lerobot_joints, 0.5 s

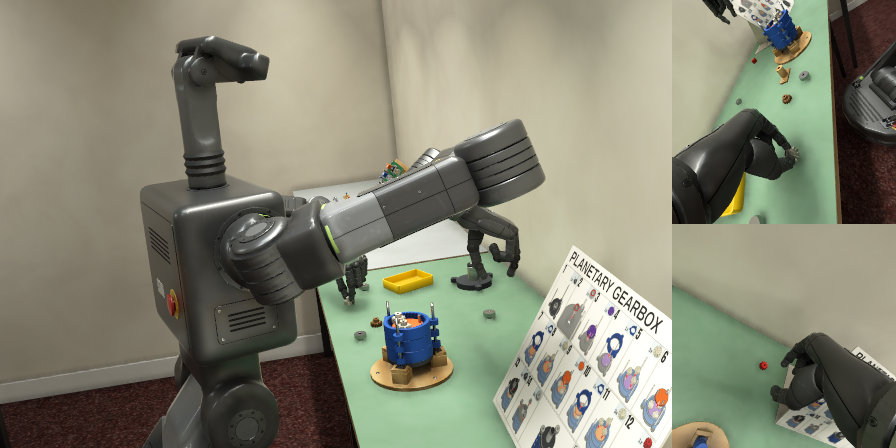R joints 114 31 -107 114 -111 89 -69, 473 -119 197, 1 2 -100, 89 -46 0, 20, tips 15 23 124, 15 72 126, 7 44 74, -10 40 66, -22 40 59. L joints 66 77 -81 89 126 -62 -82, 402 375 34, 1 -5 -100, -19 98 -5, 2, tips 15 -33 125, 16 -56 126, 6 -44 69, -9 -40 61, -21 -39 55. Torso joints 292. Base. Camera -279 -1111 628, 40 88 -24, 89 -44 -12
{"right_j1.pos": 113.8, "right_j2.pos": 31.1, "right_j3.pos": -107.3, "right_j4.pos": 114.4, "right_j5.pos": -111.1, "right_j6.pos": 88.6, "right_j7.pos": -68.6, "right_grip.pos": 21, "right_thumb_x.pos": 14.8, "right_thumb_y.pos": 22.7, "right_thumb_z.pos": 124.3, "right_index_x.pos": 14.8, "right_index_y.pos": 71.5, "right_index_z.pos": 125.9, "right_middle_x.pos": 6.6, "right_middle_y.pos": 43.8, "right_middle_z.pos": 74.4, "right_ring_x.pos": -10.0, "right_ring_y.pos": 39.7, "right_ring_z.pos": 66.4, "right_little_x.pos": -21.6, "right_little_y.pos": 39.5, "right_little_z.pos": 59.1, "left_j1.pos": 65.9, "left_j2.pos": 76.5, "left_j3.pos": -80.7, "left_j4.pos": 89.5, "left_j5.pos": 125.5, "left_j6.pos": -62.0, "left_j7.pos": -82.1, "left_grip.pos": 2, "left_thumb_x.pos": 15.0, "left_thumb_y.pos": -32.9, "left_thumb_z.pos": 124.6, "left_index_x.pos": 16.4, "left_index_y.pos": -56.2, "left_index_z.pos": 126.0, "left_middle_x.pos": 6.5, "left_middle_y.pos": -43.9, "left_middle_z.pos": 68.6, "left_ring_x.pos": -9.4, "left_ring_y.pos": -40.5, "left_ring_z.pos": 60.6, "left_little_x.pos": -21.1, "left_little_y.pos": -39.1, "left_little_z.pos": 55.0, "t1.pos": 292.4, "forward.pos": 0.0, "left.pos": 0.0, "turn_left.pos": 0.0}

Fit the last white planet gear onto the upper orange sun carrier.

{"right_j1.pos": 114.0, "right_j2.pos": 32.2, "right_j3.pos": -107.9, "right_j4.pos": 109.4, "right_j5.pos": -110.7, "right_j6.pos": 88.2, "right_j7.pos": -73.5, "right_grip.pos": 20, "right_thumb_x.pos": 15.0, "right_thumb_y.pos": 22.8, "right_thumb_z.pos": 124.3, "right_index_x.pos": 14.5, "right_index_y.pos": 70.6, "right_index_z.pos": 125.8, "right_middle_x.pos": 6.6, "right_middle_y.pos": 43.4, "right_middle_z.pos": 74.1, "right_ring_x.pos": -10.0, "right_ring_y.pos": 39.6, "right_ring_z.pos": 66.1, "right_little_x.pos": -21.3, "right_little_y.pos": 39.9, "right_little_z.pos": 58.9, "left_j1.pos": 65.9, "left_j2.pos": 76.5, "left_j3.pos": -80.7, "left_j4.pos": 89.4, "left_j5.pos": 125.6, "left_j6.pos": -62.2, "left_j7.pos": -82.1, "left_grip.pos": 0, "left_thumb_x.pos": 16.0, "left_thumb_y.pos": -40.7, "left_thumb_z.pos": 122.3, "left_index_x.pos": 17.7, "left_index_y.pos": -47.3, "left_index_z.pos": 123.1, "left_middle_x.pos": 6.5, "left_middle_y.pos": -43.9, "left_middle_z.pos": 65.2, "left_ring_x.pos": -10.0, "left_ring_y.pos": -41.0, "left_ring_z.pos": 58.5, "left_little_x.pos": -21.2, "left_little_y.pos": -40.3, "left_little_z.pos": 52.7, "t1.pos": 292.3, "forward.pos": 0.0, "left.pos": 0.1, "turn_left.pos": 0.0}
